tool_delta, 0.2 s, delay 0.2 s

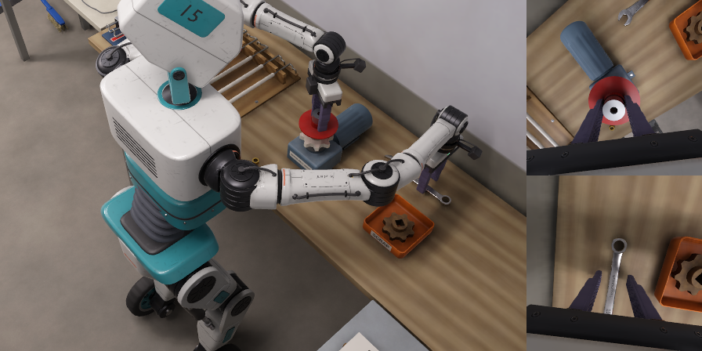R 498 1464 1089, -1 100 0, -71 0 -71, 52. L 184 1320 1186, 0 100 1, 27 1 -96, 43. Base. Camera 1495, 2 80 60, 100 -2 0

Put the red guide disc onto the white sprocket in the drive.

R500500517500500500500 L500500521500500500490 B500500500
